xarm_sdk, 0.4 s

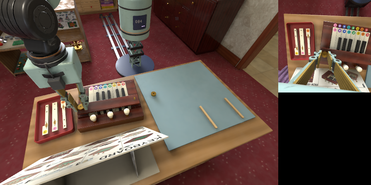R 888 -537 871, 0 0 -100, 10 100 0, 27. Camera 1247 -414 1332, -58 23 -78, 33 94 2
arm.set_servo_cartesian([887.8, -536.6, 870.7, -180.0, 0.0, 174.3])
arm.set_gripper_position(128)

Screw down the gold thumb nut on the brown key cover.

arm.set_servo_cartesian([887.8, -536.6, 870.6, -180.0, 0.0, 136.2])
arm.set_gripper_position(80)
